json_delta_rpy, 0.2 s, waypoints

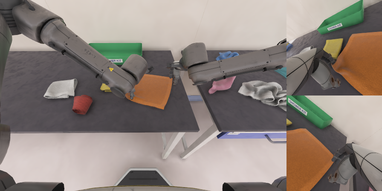R 608 -172 77, 0 0 -100, 100 0 0, 43, tips 14 21 134, 25 80 135, 6 81 135, -12 81 131. L 516 79 57, -5 -7 -100, -71 -70 8, 44, tips 14 -21 134, 25 -81 135, 7 -81 135, -11 -81 131. Base. Head 0 49. Camera 133 -1 483, 66 0 -75, 0 -100 0

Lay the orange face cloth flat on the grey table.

{"right": {"position": {"x": 0.2, "y": 0.3, "z": -0.1}, "thumb": {"thumb_x": -0.4, "thumb_y": 0.6, "thumb_z": 0.0}, "index": {"index_x": -0.1, "index_y": 0.3, "index_z": 0.7}}, "left": {"position": {"x": -24.3, "y": 5.6, "z": -19.1}, "rotation": {"roll": -2.3, "pitch": 2.9, "yaw": 7.1}, "thumb": {"thumb_x": -0.4, "thumb_y": -0.7, "thumb_z": 0.0}, "index": {"index_x": -0.1, "index_y": -1.1, "index_z": 0.1}, "middle": {"middle_x": -0.4, "middle_y": 1.6, "middle_z": -0.6}, "ring": {"ring_x": 0.0, "ring_y": -0.1, "ring_z": 0.0}}, "base": {"forward": -0.1, "left": 0.1, "turn_left": 0.0}, "head": {"pan": 0.1, "tilt": 0.0}}
